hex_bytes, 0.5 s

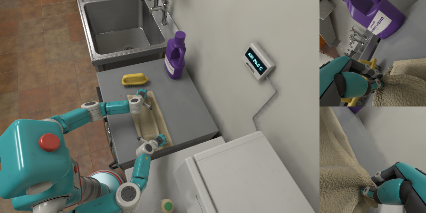R 77 867 289, 22 95 21, 69 -31 66, 0, tips 10 24 83, 15 33 83, 2 35 85, -8 28 81, -18 33 71. L -16 853 540, 9 91 39, -22 40 -89, 0, tips 9 -26 83, 15 -34 83, 4 -34 85, -8 -28 80, -17 -30 72. Camera 906, 7 87 48, 100 -8 0

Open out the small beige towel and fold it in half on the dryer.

7FF7F580B800800800FF68008008008008008008008008008008008008008008008067FC809800800800FFF800800800800800800800800800800800800800800800
